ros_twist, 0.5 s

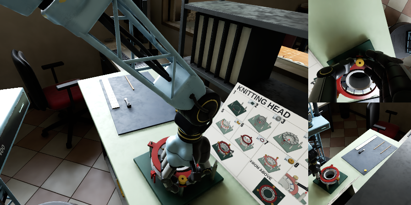R 656 -210 120, 0 0 -100, -96 27 0, 30, tips 0 -27 176, 30 25 178, 0 26 178, -30 25 178. Base. Camera 476 -516 632, 23 79 -57, 96 -28 0

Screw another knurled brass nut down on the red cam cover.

twist: {linear: {x: 0.001, y: 0.001, z: 0.000}, angular: {x: 0.00, y: 0.00, z: 0.01}}
gripper: {position: 0.005}
thumb: {thumb_x: 0.000, thumb_y: 0.024, thumb_z: -0.007}
index: {index_x: 0.000, index_y: -0.017, index_z: -0.003}
middle: {middle_x: 0.000, middle_y: -0.017, middle_z: -0.005}
ring: {ring_x: 0.000, ring_y: -0.014, ring_z: -0.003}
cmd_vel: {linear: {x: 0.000, y: 0.000}, angular: {z: 0.000}}
